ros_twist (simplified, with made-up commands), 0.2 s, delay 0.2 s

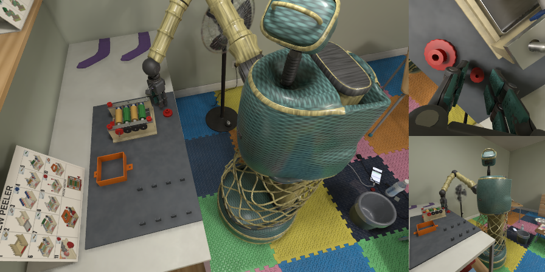R 524 -424 53, 0 1 -100, 59 -81 -1, 38. Base. Camera 434 569 1012, -9 -58 -81, -98 20 -4

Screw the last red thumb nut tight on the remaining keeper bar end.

twist: {linear: {x: 0.006, y: -0.001, z: -0.042}, angular: {x: 0.00, y: 0.00, z: 0.00}}
gripper: {position: 0.038}
cmd_vel: {linear: {x: 0.000, y: 0.000}, angular: {z: 0.00}}
